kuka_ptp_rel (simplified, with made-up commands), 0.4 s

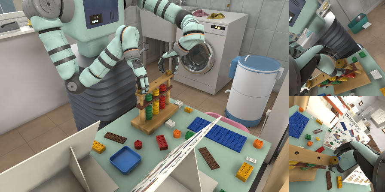R joints 23 5 -32 123 51 -164 127, 400 -106 930, 0 0 -100, 88 -47 0, 37, tips 12 15 104, 20 64 105, 6 64 105. L joints 64 31 -57 83 150 -133 -55, 399 82 930, 0 0 -100, 98 21 0, 37, tips 12 -15 104, 20 -64 105, 6 -65 106. Torso joints 290. Base. Camera 832 -580 1320, -55 63 -55, 76 65 -3

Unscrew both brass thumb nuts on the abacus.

R: GRIP(21.9)
R: SET_thumb({thumb_x 0.2, thumb_y 5.9, thumb_z 0.0})
R: SET_index({index_x -0.2, index_y -5.4, index_z 0.0})
R: SET_middle({middle_x 0.0, middle_y -6.7, middle_z 0.0})
L: PTP_REL {A1 0.01, A2 -0.03, A3 -0.01, A4 -0.06, A5 0.01, A6 -0.02, A7 -0.01}
L: GRIP(21.9)
L: SET_thumb({thumb_x 0.1, thumb_y -5.5, thumb_z 0.0})
L: SET_index({index_x 0.0, index_y 6.9, index_z 0.0})
L: SET_middle({middle_x 0.0, middle_y 8.2, middle_z 0.0})
